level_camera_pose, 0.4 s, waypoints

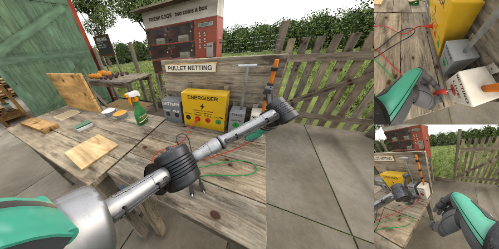R 393 190 188, -59 76 27, 41 0 91, 23, tips 15 28 124, 21 66 126, 4 66 125, -12 66 122, -28 68 109. L 270 370 444, 54 75 39, 84 -41 -37, 3, tips 16 -33 124, 16 -58 126, 7 -45 63, -10 -43 57, -22 -42 51. Base. Head 27 23. Camera 436, -5 55 83, 100 10 0
R598547297441576527541500591023t500500500i500500500m500500500r500500500l500500500 L567592361554575539584459463003t500500500i500500500m500500500r500500500l500500500 B500500500 E500500

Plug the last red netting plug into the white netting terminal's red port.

R598547297441576527541500591022t500501500 L569592363553576539584460464001t502483494i503517493m500500501l501501501
